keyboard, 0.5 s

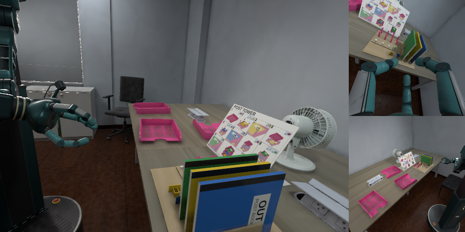R -227 188 469, 94 34 8, 10 -5 -99, 45, tips 0 -31 152, 27 15 153, -27 15 152. Base. Camera 1211, 2 27 96, 100 -7 0

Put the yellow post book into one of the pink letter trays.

> s1 B 125 0 0.1
